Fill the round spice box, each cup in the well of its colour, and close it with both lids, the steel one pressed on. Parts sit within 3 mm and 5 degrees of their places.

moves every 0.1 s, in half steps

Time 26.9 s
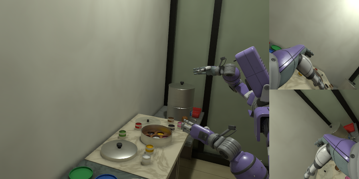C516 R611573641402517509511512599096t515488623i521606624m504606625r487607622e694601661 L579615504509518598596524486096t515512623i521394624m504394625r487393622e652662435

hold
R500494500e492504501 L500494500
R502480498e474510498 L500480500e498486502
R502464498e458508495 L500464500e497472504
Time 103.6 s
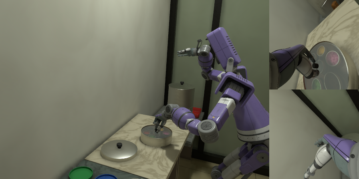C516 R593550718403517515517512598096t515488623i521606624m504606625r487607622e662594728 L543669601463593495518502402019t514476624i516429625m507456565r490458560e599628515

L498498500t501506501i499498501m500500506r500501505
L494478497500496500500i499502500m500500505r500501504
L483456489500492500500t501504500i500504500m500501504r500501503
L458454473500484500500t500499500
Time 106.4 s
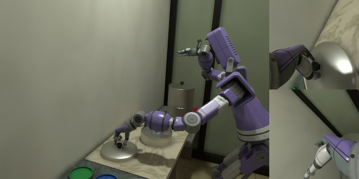C516 R593550718403517515517512598096t515488623i521606624m504606625r487607622e662594728 L483675559476592471577500436030t515484625i515422625m507457574r490460566e582626535

hold
L500500500
hold
Lt500495500i500503500
Lt500493500i500505500
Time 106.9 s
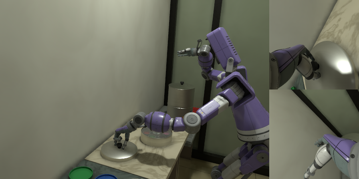C516 R593550718403517515517512598096t515488623i521606624m504606625r487607622e662594728 L483676559476592471577500436028t515482625i515423625m507457574r490460566e582626535

hold
Lt500495500i500505500
Lt500496500i500505500
Lt500496500i500505500
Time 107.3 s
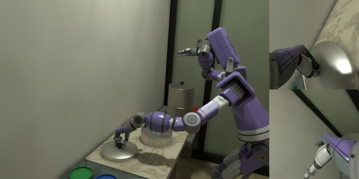C516 R593550718403517515517512598096t515488623i521606624m504606625r487607622e662594728 L483676558476592471577500436020t515477625i515428625m507457574r490460566e582626535

Lt499500500i500505500
Li500505500
Lt500493499i500506499
Lt502480495i502516496m500500497r500500497
Lt502475493i503519494
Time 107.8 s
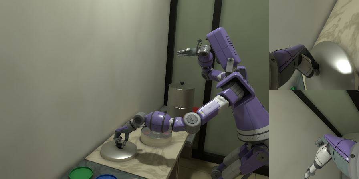C516 R593550718403517515517512598096t515488623i521606624m504606625r487607622e662594728 L483676558476592470577500436014t515474625i515433625m507457573r490460565e582626535

Li503520494m500500497r500500497
Lt502476492i503522492m500500497r500500497
Lt502476492i504523492m500500497r500500497
Lt502475492i504524492m500500497r500500497
L500496500t502474491i504524491m500500497r500500497
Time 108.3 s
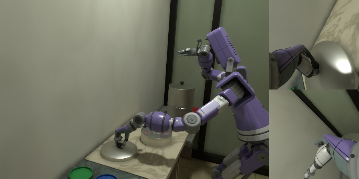C516 R593550718403517515517512598096t515488623i521606624m504606625r487607622e662594728 L483676559476592471577500436013t516473624i516433625m507457569r490460560e582626535

L504480503502504500500t502472490i503526490m500500497
L507458505502508500500t503470489i504528489m500500497r500499497
L522438514500514500500t503469488i504529488m500500497
L538428526500520500500t503467487i503531487
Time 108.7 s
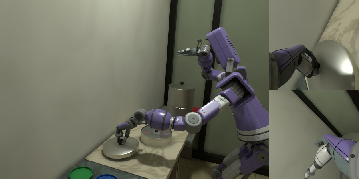C516 R593550718403517515517512598096t515488623i521606624m504606625r487607622e662594728 L484670559475593472575500433013t515473624i523434626m507456566r490459558e583624531

L557432537500522500500t507464485i495533484m500499498r500499499
L572438548500524500500t512464484i498534483e522484449
L581452553500526498500i504534484m500499499r500498499e524484453
L582460555500526498500e520486461
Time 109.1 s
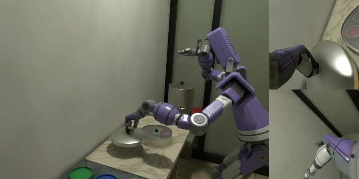C516 R593550718403517515517512598096t515488623i521606624m504606625r487607622e662594728 L498656569469592477561500420013t516473624i516434625m507455563r490458556e588621521

L584468558500524498500
L588474560500524498500
L588478558500524498500
L586486558500526498500
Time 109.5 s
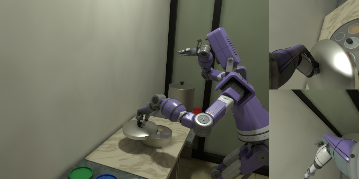C516 R593550718403517515517512598096t515488623i521606624m504606625r487607622e662594728 L516650582466592482546500411013t518472624i515434625m507455563r490457556e591620516

L588492560502526498500t502463484
L588498560502524498500
L584506558500524500500
L579516553500524500500
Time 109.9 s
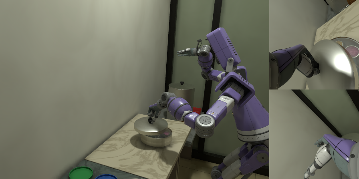C516 R593550718403517515517512598096t515488623i521606624m504606625r487607622e662594728 L534649594463592489529500404013t517472624i515434625m507455563r490457556e593621514

L562528542500520498500
L542536529500516498500
L518524513
L507510505
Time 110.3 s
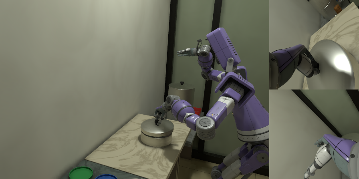C516 R593550718403517515517512598096t515488623i521606624m504606625r487607622e662594728 L543656601463593493518500402013t517472624i515434625m507455563r490457556e595624515

hold
hold
L500502500496500510500
L500506502491500517500
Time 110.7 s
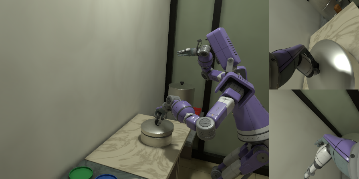C516 R593550718403517515517512598096t515488623i521606624m504606625r487607622e662594728 L543656601461592492518499402013t517472624i515434625m507455563r490457556e595624515

L502510502
L502512500497500504500
L500516498
L500518500
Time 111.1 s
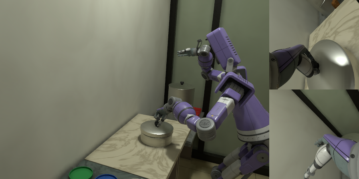C516 R593550718403517515517512598096t515488623i521606624m504606625r487607622e662594728 L543659601456589489518497402013t517472624i515434625m507455563r490457556e596626515

L500516500
L502516500
L502518500
L500520500
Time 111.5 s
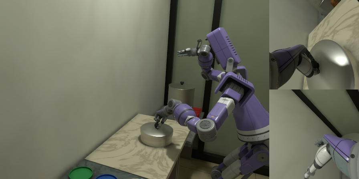C516 R593550718403517515517512598096t515488623i521606624m504606625r487607622e662594728 L543662601456589490518498402013t517472624i515434625m507455563r490457556e597627515

L500524498
L500530498
L498532498
hold
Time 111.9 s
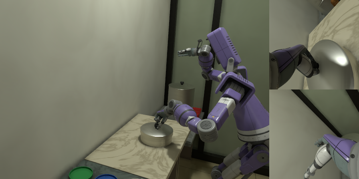C516 R593550718403517515517512598096t515488623i521606624m504606625r487607622e662594728 L544662601455588489519498402013t516473624i515434625m507455563r490457556e597627515

hold
L498520498
L500512498
L500502500
